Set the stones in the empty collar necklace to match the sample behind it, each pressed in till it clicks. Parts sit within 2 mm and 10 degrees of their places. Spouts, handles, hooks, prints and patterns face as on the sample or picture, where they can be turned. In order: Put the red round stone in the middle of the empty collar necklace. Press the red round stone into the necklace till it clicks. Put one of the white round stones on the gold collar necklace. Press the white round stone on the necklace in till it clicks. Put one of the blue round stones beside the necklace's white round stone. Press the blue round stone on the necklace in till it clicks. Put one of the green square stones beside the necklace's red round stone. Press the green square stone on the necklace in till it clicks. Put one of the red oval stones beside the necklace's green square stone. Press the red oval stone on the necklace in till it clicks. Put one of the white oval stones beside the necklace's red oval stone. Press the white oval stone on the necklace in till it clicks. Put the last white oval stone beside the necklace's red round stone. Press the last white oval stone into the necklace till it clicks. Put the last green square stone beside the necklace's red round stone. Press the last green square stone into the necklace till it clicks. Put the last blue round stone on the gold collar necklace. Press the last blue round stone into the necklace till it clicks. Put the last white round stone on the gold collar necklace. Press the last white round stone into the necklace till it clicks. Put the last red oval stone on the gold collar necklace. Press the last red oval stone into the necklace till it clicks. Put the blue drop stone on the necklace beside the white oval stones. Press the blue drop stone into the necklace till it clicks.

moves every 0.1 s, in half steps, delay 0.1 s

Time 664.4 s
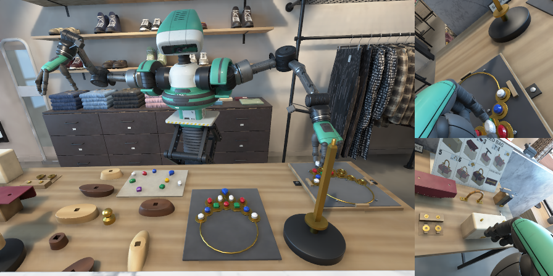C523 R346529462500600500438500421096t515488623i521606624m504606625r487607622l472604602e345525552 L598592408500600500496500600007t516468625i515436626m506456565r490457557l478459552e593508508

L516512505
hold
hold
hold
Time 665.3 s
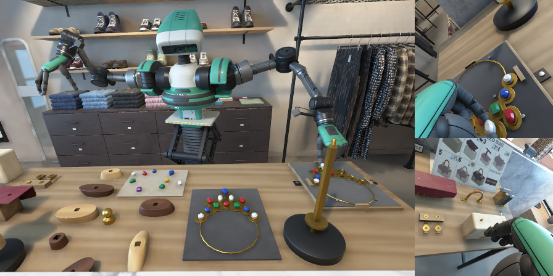C523 R345529462500600500438500421096t515488623i521606624m504606625r487607622l472604602e345525552 L603595410501600500495500600007t516468625i515436626m506456565r490457557l478459552e594510509

L500514502
L500510500500500500500t500491497
L500508500
L500506500t500494498i501507498
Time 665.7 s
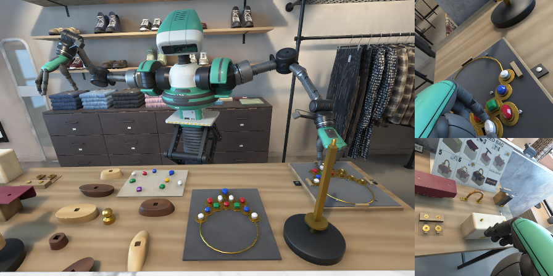C523 R346529462500600500438500421096t515488623i521606624m504606625r487607622l472604602e345525552 L603598410500600500495500600007t516468625i515436626m506456565r490457557l478459552e594511508

Lt500498500i500503500
Lt501501500i500499500
Lt501501500
Lt501502500i500498500
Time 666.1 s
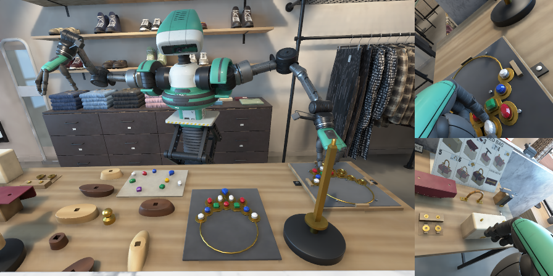C523 R345529462500600500438500421096t515488623i521606624m504606625r487607622l472604602e345525552 L603599410500600500495500600008t515469625i515435627m506456565r490457557l478459552e594511508

Lt500502500i500498500
Lt500505500i500495499m500500502r500501501l500500501
Lt499504500i500497499m500499504r500502504
Li500499499m500500504r500501504l501503503
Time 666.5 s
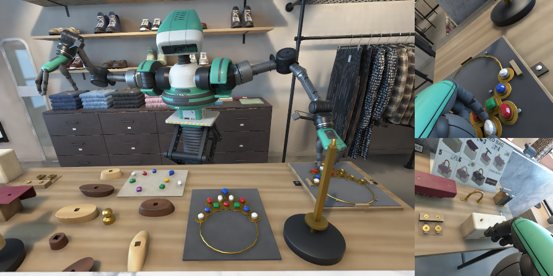C523 R345529462500600500438500421096t515488623i521606624m504606625r487607622l472604602e345525552 L603599410500600500495500600012t516472625i515433626m506456565r490458557l478459552e594511508

Lt499500500i500501500m500500504r500501503l501502505
L500500500r500500502
Lm500500502r500500502
Li500501500m500500502r500500502l500500502
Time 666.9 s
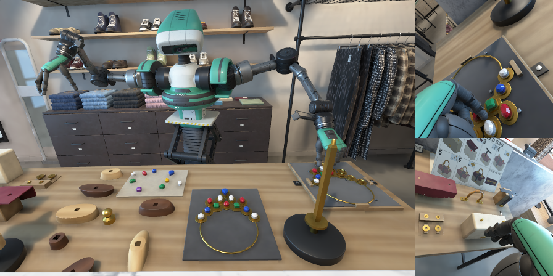C523 R345529462500600500438500421096t515488623i521606624m504606625r487607622l472604602e345525552 L603599410500600500495500600015t515474625i515431625m507456570r490459562l479461557e594511508

Lm500500502r500500502
Lm500500502r500500502l500500502
L500498500m500500502r500500502
L500490500
L498482500t500496500i500503500m500500502r500501501
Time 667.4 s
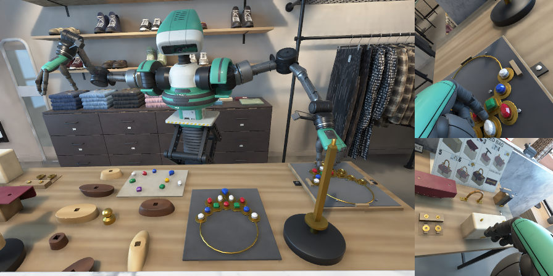C523 R345529462500600500438500421096t515488623i521606624m504606625r487607622l472604602e345525552 L603599410500600500495500600014t515474625i515432626m507456573r490459565l478461560e594511508

L498480498t500493500i500509500
L498484496i501511500
Lt500494500i500506500
Lt500497499i500502499
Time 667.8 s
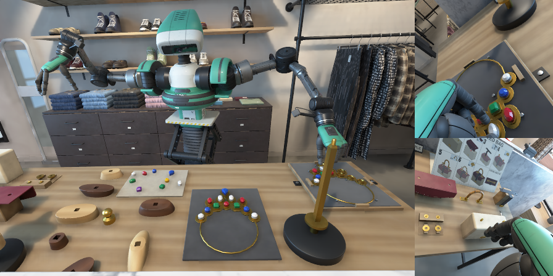C523 R345529462500600500438500421096t515488623i521606624m504606625r487607622l472604602e345525552 L603596410500600500495500600004t515468625i516441626m507456574r490460566l478461560e594510509

Lt500492498i501506498m500500499r500500499l500500499
L500502500t500497500i500502500m499500500r500499500l501500500
L500508500t500496499i500504499m500500499
L500516500t501491497i501508497m500500497r500499498l501499498
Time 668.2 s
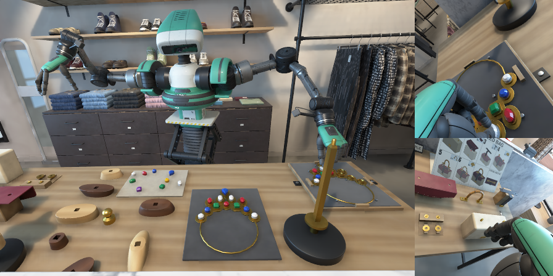C523 R345529462500600500438500421096t515488623i521606624m504606625r487607622l472604602e345525552 L603596410500600500495500600000t515462624i516445625m506456574r490460566l479461559e594510509

L502520502500496500500t500501500i500499500m500500501r500500501l500499500
L502524504500492500500m500500501r500501501
L504530504502492500500t500497499i500501500m500500501r500501500l500501500
L504536504t501495499i501505499m500500497r500500497l500500497
